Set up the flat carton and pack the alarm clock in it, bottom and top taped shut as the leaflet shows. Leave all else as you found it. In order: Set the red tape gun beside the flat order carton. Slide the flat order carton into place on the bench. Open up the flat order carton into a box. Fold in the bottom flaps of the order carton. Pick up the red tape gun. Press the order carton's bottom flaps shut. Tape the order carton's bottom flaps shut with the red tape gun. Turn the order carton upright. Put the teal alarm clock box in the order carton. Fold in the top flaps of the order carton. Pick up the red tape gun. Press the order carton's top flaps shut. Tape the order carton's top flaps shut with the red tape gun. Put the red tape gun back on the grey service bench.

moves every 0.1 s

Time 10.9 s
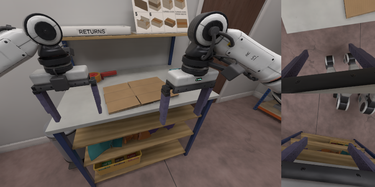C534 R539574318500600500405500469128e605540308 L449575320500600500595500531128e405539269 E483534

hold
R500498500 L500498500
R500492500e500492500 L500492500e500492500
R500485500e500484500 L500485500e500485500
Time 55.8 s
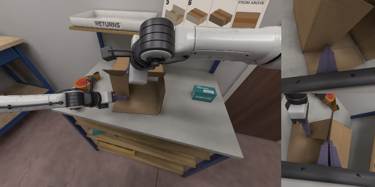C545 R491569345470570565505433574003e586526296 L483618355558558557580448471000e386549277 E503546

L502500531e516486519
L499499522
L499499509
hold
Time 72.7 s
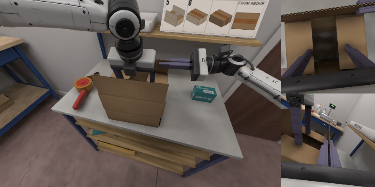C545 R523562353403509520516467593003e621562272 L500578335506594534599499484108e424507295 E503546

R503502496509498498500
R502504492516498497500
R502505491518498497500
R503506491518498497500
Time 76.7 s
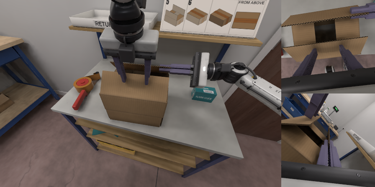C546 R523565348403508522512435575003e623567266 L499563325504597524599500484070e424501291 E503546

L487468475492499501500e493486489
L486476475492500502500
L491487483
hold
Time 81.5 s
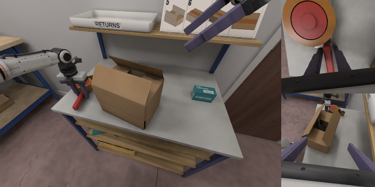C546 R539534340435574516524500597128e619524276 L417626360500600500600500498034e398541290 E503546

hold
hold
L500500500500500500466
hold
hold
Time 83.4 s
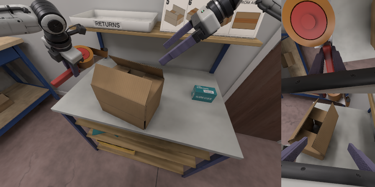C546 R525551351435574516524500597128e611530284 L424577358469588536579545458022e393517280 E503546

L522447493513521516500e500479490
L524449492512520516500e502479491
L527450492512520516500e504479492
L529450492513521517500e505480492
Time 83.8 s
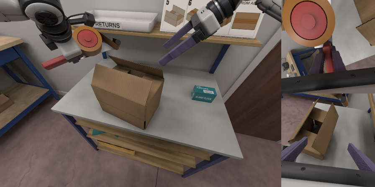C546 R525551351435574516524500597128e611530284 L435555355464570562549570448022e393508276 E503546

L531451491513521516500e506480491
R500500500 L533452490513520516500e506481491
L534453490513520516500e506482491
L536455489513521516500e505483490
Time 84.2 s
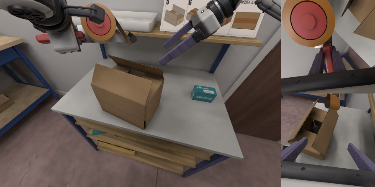C546 R525551351435574516524500597128e611530284 L449535351472548583511588454022e396499272 E503546

L537456489513521516500
L539458488513520516500
L540460488513520515500
L542462487513521515500
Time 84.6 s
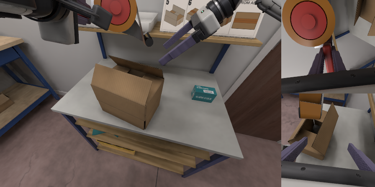C546 R525551351435574516524500597128e611530284 L467517345491526596476593473022e398493269 E503546

L543464487512521516500e502490490
L544466486513521516500e502490491
L546469485513521515500e501493493
L547471484512521515500e502495495
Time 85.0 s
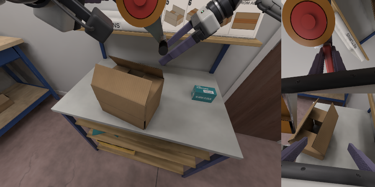C546 R525551351435574516524500597128e611530284 L487503339519509598448585502022e400489265 E503546

L548474484512521516500e503496497
L550476483513521515500e504496500
L548480483512520514500e506496501
L530488490507512508500
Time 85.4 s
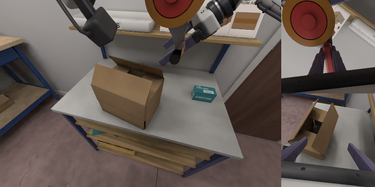C546 R525551351435574516524500597128e611530284 L507494332545500589434567533022e402486264 E503546

L510496497502504502500
hold
hold
hold
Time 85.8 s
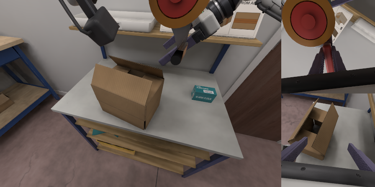C546 R525551351435574516524500597128e611530284 L508494332547500588434567535022e402486265 E503546

L523493492505509506500
L547488483510518513500
L558489479512521515500e518491505
L556493480511520514500
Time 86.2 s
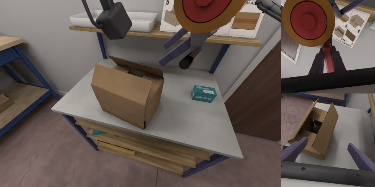C546 R525551351435574516524500597128e611530284 L528490326567500574435547559022e407484266 E503546

L534496487507512509500
L511498495
L500498499
L499499500500501499500
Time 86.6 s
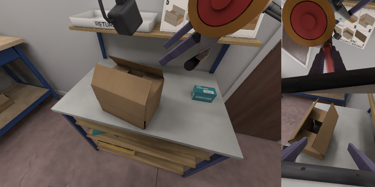C546 R525551351435574516524500597128e611530284 L533490323572500570436541566022e411482267 E503546

hold
hold
B500500501
B500500509
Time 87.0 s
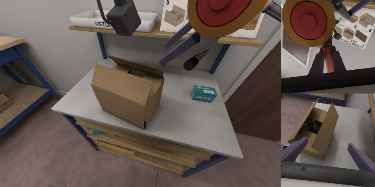C546 R525551351435574516524500597128e611530284 L533490323572500569437540566022e410483267 E503546

B500500525
R498500500 B500500541
L498499500 B500500554
R498500500 L498499500 B500500563
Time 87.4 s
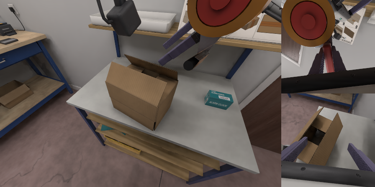C546 R525551351435574516524500597128e611530284 L533490323572500569437540566022e410483267 E503546

B500500566
L499499500499499500500 B500500563
B500500555
B500500542
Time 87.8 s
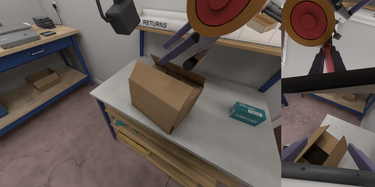C546 R525551351435574516524500597128e612530283 L533490324572501570436540566022e411482268 E503546

L501499499 B500500527
R502500500 L502499499
R502500499
hold
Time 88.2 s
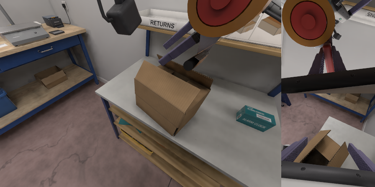C546 R525552351435574516524500597128e611530284 L533490323572501570436540565022e410482267 E503546

hold
hold
R501499500500501500500 L500499499500501499500
R503501501 L500499498
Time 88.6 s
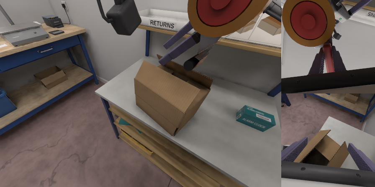C546 R526551351435574517525500597128e611530284 L533490323572500569437540566022e410482267 E503546

R500513503500499499500 L500499499500501499500
R496527505500498499494
R494532506500496500500
R495530506500494500480
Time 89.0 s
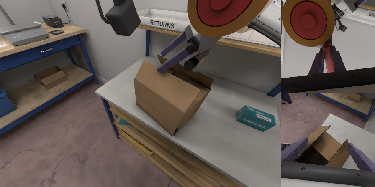C546 R524561353435575515522500598128e610534285 L533490323573500569437540567022e410483267 E503546

R496527505500492500500
R496526504500491500478
R497527503500493500500
R499526502500494499492
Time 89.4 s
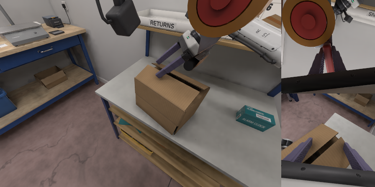C545 R522571355432573507509499600091e606539288 L533490323573500569437540567022e410483268 E503546

R500526502499494499500 L500499500
R500526501499495499500
R500520501
hold
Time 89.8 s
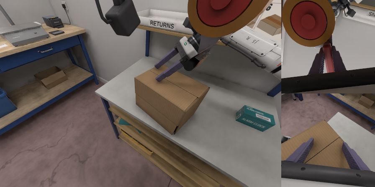C545 R522576355432573503503500600090e604543290 L533490323573500569437540567022e410483268 E503546

R501512501
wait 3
L500500503
L500500504
hold
hold
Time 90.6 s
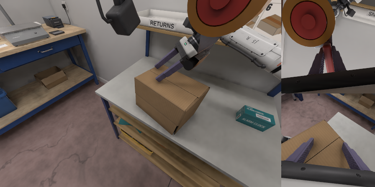C545 R522576355432573502503500600090e604543290 L533490323573500569437540567022e410483268 E503546

hold
Re499494500
Re501485499
Re502477499
Re502473498
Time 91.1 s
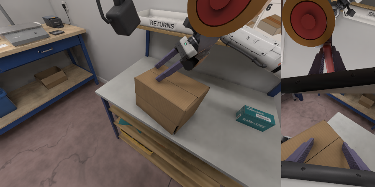C545 R522576355432573502503500600090e604542290 L533490323573500569437540567022e410483268 E503546

Re503459497
Re499468498
R501512501e496478500 L500500502
Re494478500
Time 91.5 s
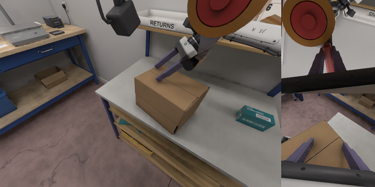C545 R522576355431573502503500600090e605528289 L533490323573500569437540567022e410483268 E503546

R501512501500500497500e493479500
Re492481500
Re490480500
Re488479500
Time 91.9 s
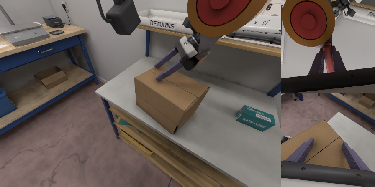C545 R522576355432573502503500600090e602518288 L533489323573500569437540567022e410483268 E503546

Re488481500
hold
Re495496501
hold
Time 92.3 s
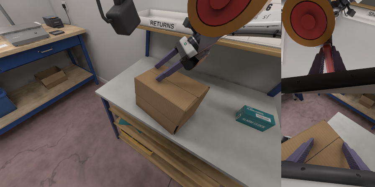C545 R522576355432573502503500600090e599513287 L533489323573500569437540567022e410483268 E503546

hold
L514517501
L528534500500500500500
L537541499502500502500
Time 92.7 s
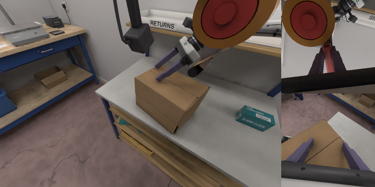C545 R522576356432573502503500600090e599512287 L537495323573500569437540566022e417484274 E503546

L537538498504501504500
L536537497505501505500
L536536496505500505500
L536537494505500505500e550505510
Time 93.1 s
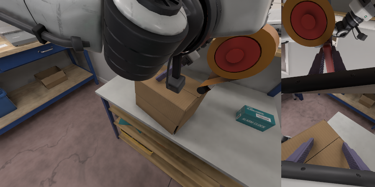C545 R522576355432573502503500600090e599512287 L555513322572499569434530569022e437487284 E503546

L534538492505500506500e549506507
L530540489505500506500e547511506
L525542487506500506500e545514504
L519546487507501507500e541516502
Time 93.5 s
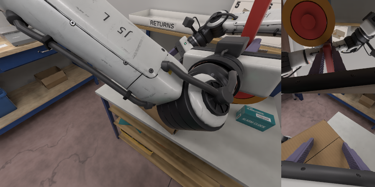C545 R522576356432573502503500600090e598512287 L569530317572499569432517571022e458491287 E503546

L512544490507501507500e535515501
L500529500506500506500e516507501
L490511510504500505500e496499501
L489501512502500503500e489496501
